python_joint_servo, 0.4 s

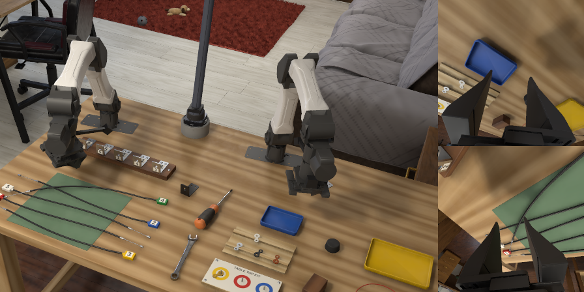R joints 9 27 79 80 104 42, 390 -261 87, -7 -26 -96, 53 81 -26, 42. L joints -24 12 97 70 87 -9, 322 416 96, 4 -4 -100, -26 96 -5, 60. Camera 1600 467 1153, -79 -19 -59, -26 96 5
right.servo_j([0.155, 0.476, 1.379, 1.403, 1.816, 0.740])
right.gripper.move(0.042)
left.servo_j([-0.425, 0.201, 1.700, 1.217, 1.514, -0.161])
left.gripper.move(0.060)

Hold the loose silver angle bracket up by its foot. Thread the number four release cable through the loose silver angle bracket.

right.servo_j([0.284, 0.430, 1.549, 1.296, 2.033, 1.296])
right.gripper.move(0.027)
left.servo_j([-0.773, 0.040, 1.948, 1.128, 1.512, -0.227])
left.gripper.move(0.053)
